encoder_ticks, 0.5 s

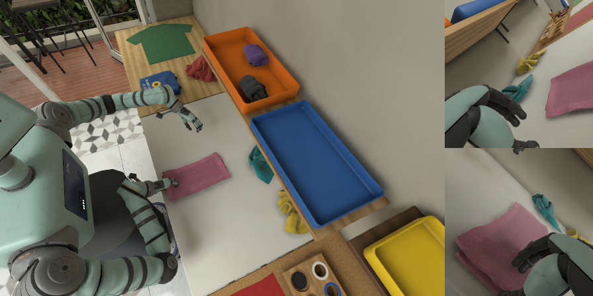R joints 42 18 -80 121 38 -130 138, 320 28 800, 13 8 -99, 99 0 13, 35, tips 12 16 104, 18 63 105, 3 63 105. L joints 28 48 -13 105 92 -70 3, 513 212 902, 12 -24 -96, -68 68 -25, 30, tips 12 -18 104, 18 -61 105, 3 -61 105. Torso joints 244. Base. Camera 405 -358 1696, 21 46 -86, 92 -39 1
2524,2254,1142,3422,2476,571,3623,35,12,16,104,18,63,105,3,63,105,2361,2589,1895,3245,3090,1253,2078,30,12,-18,104,18,-61,105,3,-61,105,244,0,0,2048

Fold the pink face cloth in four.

2527,2258,1131,3410,2464,595,3622,34,13,16,104,18,63,105,3,62,105,2362,2589,1895,3243,3090,1253,2078,31,12,-18,104,18,-60,105,3,-60,105,244,0,0,2048
